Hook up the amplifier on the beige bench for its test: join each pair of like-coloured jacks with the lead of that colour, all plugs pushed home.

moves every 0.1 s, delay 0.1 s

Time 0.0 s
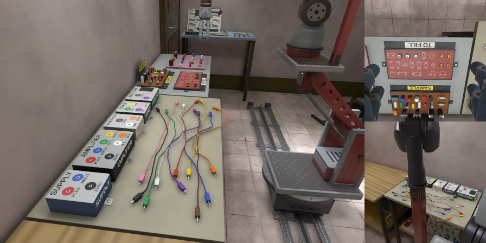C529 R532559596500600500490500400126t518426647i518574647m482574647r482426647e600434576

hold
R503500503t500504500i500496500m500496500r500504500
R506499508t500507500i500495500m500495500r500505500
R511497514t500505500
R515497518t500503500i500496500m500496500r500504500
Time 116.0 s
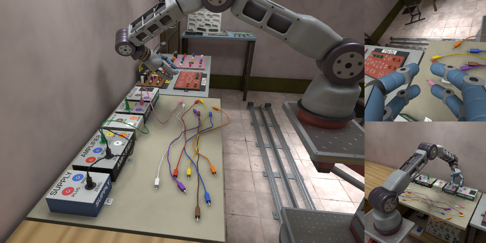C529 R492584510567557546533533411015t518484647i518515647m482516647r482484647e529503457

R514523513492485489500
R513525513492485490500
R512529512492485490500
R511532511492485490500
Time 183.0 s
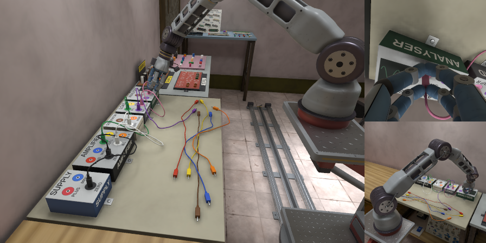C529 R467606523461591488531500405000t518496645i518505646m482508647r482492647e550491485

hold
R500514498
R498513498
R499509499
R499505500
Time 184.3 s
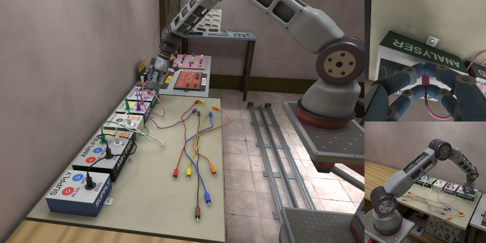C529 R466606523463592488531500405001t518490645i518507644m482511645r482490645e549491485

R500496500t500492502m500511501r500489501
R501490500i500505501m500504501r500495501
R502484500500500499500r500499500
R505480500502499496500m500498500r500501500
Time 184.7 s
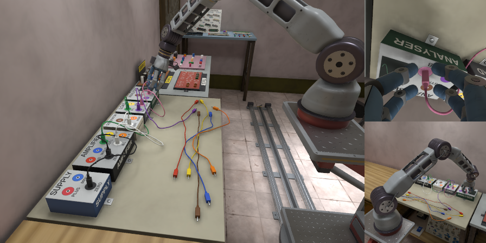C529 R467603523464592488530500405019t518482647i518518646m482520647r482480647e551489484

R506481499505497492500
R509481497508496489500r500501500
R511483497509496486500
R513485496510496485500
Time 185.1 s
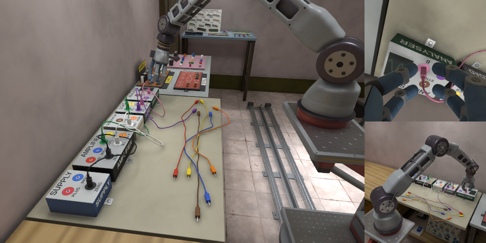C529 R471595522477597496535504406020t518482647i518518646m482518647r482481647e551484479

R515488495510495484500t500502500i500499500m500498500r500502500
R516489493511495484500t500503499i500497499m500496499r500504499
R516491492511495484500t500510497i500486495m500486495r500514495
R517494491511496484500t500501500i500499500m500499500r500501500
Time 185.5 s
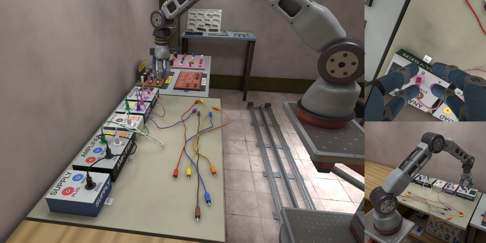C529 R478591520499600510543509410012t518486646i518514645m482513646r482486645e549481473

R518495490510496484500t500506498i500492497m500491497r500509497
R519497489510495484500t500496502i500506503m500506503r500495503
R519498488510495483500i500504502m500505502r500496502
R519500487511495484500
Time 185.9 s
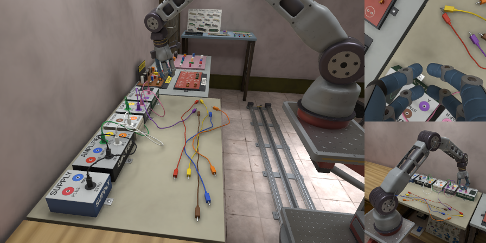C529 R486589516520595524551511415011t518487646i518513646m482513646r482487646e547480466

R519501487511496484500
R521503486510496484500t500499500m500501500
R521504485510496484500
R522506484510495484500
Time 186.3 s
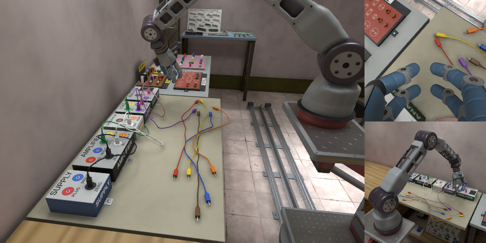C529 R495589511537584539559512420014t518485647i518515646m482515647r482485647e543481459

R521508484510495484500
R521511484510495484500
R522512483511496484500
R522514483511496484500
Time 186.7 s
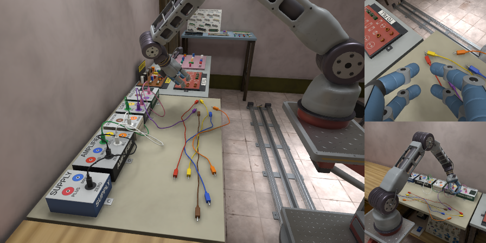C529 R504593505551567554566509426014t518485647i518515646m482515647r482485647e538485453

R521518483510495484500
R520521483510495484500
R519524484510496485500
R515526487509497487500
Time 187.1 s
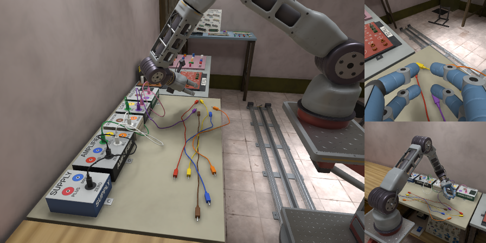C529 R513600499560546566572504431014t518485647i518515646m482515647r482485647e531495447

R511527490507497488500
R506525493506497491500
R502521496504498494500
R501512499502499497500
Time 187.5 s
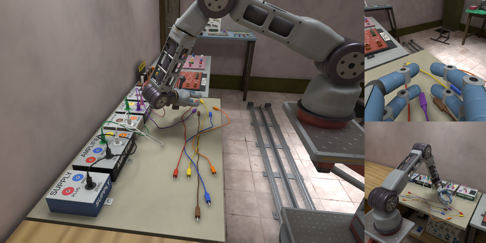C529 R516610496562532571575501434014t518485647i518515646m482515647r482485647e524508444

hold
R500500500
hold
R500501500
R498504500499501501500
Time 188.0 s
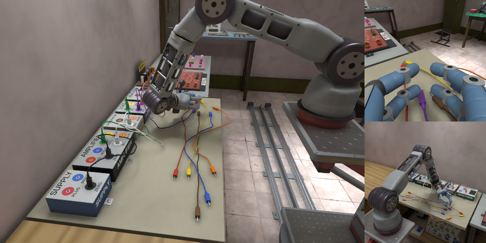C529 R516611496562531572576500434014t518485647i518515646m482515647r482485647e523510444

R496507500498502501500
R496509500498503502500
R497510500497504503500
R498512500497503503500
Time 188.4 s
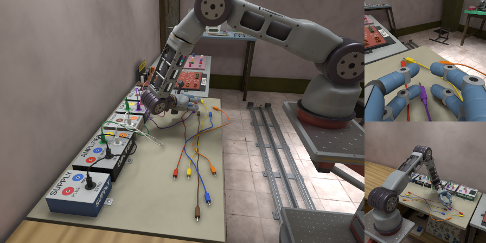C529 R515614495564534569573500432014t518485647i518515646m482515647r482485647e523512445

R498513500498502502500
R499512499499501501500
R499510500
R500509500
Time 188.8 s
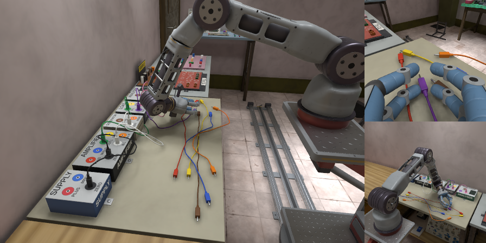C529 R514619495565537566572500430014t518484647i518515646m482515647r482485647e522515446

R500507500
R500503500
hold
Rt500502500i500499500m500498500r500502500
Rt500505500i500495500m500495500r500505500
Rt500505500
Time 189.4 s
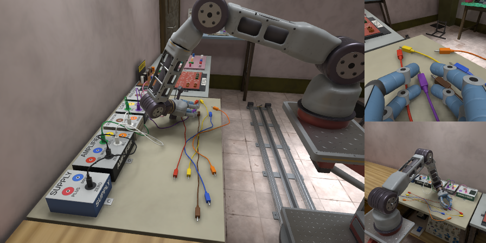C529 R514621495565537566572500430013t518485647i518515646m482516647r482485647e522517446

Rt500505500i500495500m500494500r500506500
Rt500505500i500495500m500493499r500507499
Rt500505500i500495500m500494500r500507499
Rt500505500i500495500m500499500r500508499
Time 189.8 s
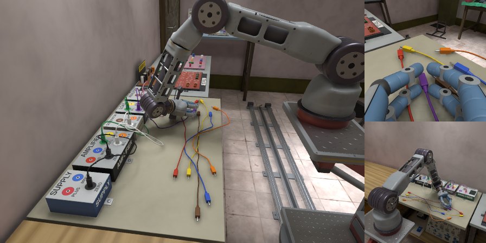C529 R514621495565538567572500430000t518492647i518509647m482510647r482487648e522516446

Rt500504498i500495497m500493497r500510496
Rt500514492i500480488m500478488r500525487
Rt500508495i500487493m500485493r500517492
Rt500511495i500484493m500484492r500520491
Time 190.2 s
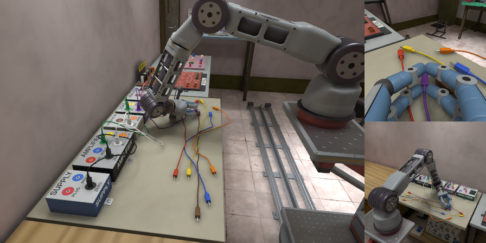C529 R514621496565538567572501430000t518495646i518506646m482507646r482490647e522516446

Rt500523487i500468480m500467479r500536478
R501501500499500500500t500533476i500456463m500455462r500549460
R501500500497500503500
R502498501494500505500
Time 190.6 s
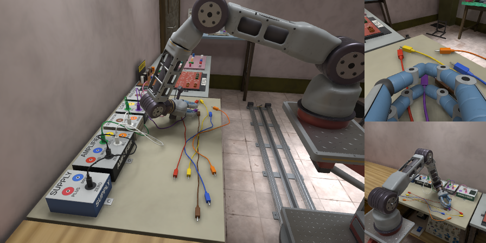C529 R514621496564539566572501430000t518497645i518505646m482506646r482491647e522515446

R502498501493500506500
R502498501494500506500t500531477
R501499500496500504500r500547461
R501499501497500502500
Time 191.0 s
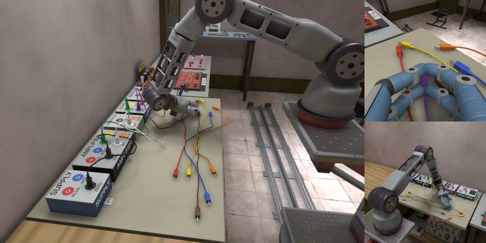C529 R515620496560549563572500430000t518497645i518506646m482507646r482491647e524509447

R500498501498500501500
R500494501498501502500
R500489499
R500484498499500501500
